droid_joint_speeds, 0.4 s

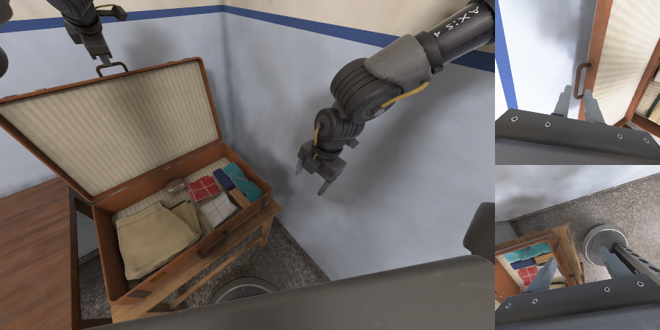R joints 138 25 -146 136 -40 12 69, 394 -247 337, 0 1 -100, -90 -43 0, 81. L joints 120 12 -111 35 -77 -5 43, 787 345 586, 60 34 -73, -68 -26 -68, 24. Torso joints 719. Base. Head -9 49. Camera 128 -12 752, 65 -10 -75, -15 -99 0

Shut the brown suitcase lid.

[0.00, 0.00, 0.00, 0.00, 0.00, 0.00, 0.00, 0.27, -0.06, -0.05, 0.00, -0.21, 0.04, 0.05, 0.04, 0.78, 0.000, 0.000, 0.000, 0.000, 0.00, 0.00]
